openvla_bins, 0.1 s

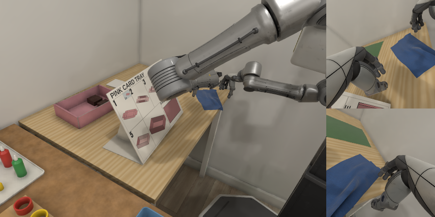R 359 -97 1251, -16 76 63, -25 -65 72, 65, tips 12 10 134, 25 91 135, 6 91 135, -12 91 132. L 155 -85 1113, -8 79 61, 6 61 -79, 20, tips 16 -33 134, 25 -69 135, 6 -69 135, -12 -70 132. Base. Camera 630, 7 -84 -54

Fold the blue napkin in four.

126 127 130 123 139 134 169 128 127 128 128 128 128 128 128 128 128 128 128 128 128 128 128 128 128 48 128 128 128 128 128 128 128 128 128 128 128 128 128 128 128
